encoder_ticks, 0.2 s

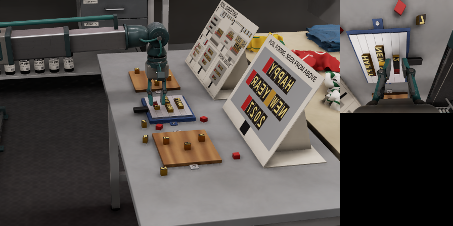R joints 2 92 153 156 0 -92 -91, 819 -22 52, 0 0 -100, -100 2 0, 27. Torso joints 561. Base. Camera 482 -1742 808, 20 89 -42, 98 -21 2
2066,3096,153,156,2047,1001,1018,27,561,0,0,2048

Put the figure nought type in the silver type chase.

2078,3129,152,155,2047,968,1101,27,561,0,0,2048
